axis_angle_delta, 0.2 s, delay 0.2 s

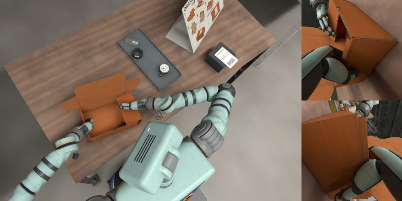R 430 -104 54, 63 23 -74, 21 87 45, 74, tips 8 -6 103, 17 83 104, 3 78 106. L 453 120 53, 54 -1 -84, 0 100 -1, 4, tips 14 -37 103, 22 -51 105, 3 -55 103. Base. Camera 119 131 1179, 22 -29 -93, -57 -81 12

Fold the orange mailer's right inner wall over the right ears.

right position: 0.4 0.3 0.5; rotation: 0.99 -0.08 0.08 4.0; gripper: 7.5; thumb: 0.0 -0.1 0.0; index: 0.0 0.1 0.0; middle: 0.0 0.1 0.0
left position: 0.1 0.0 -0.1; rotation: 0.58 0.25 0.77 0.3; gripper: 0.0; thumb: 0.9 -2.8 -1.8; index: -0.4 1.7 -0.7; middle: 0.0 1.0 -0.4
base: 0.0 0.0 0.0
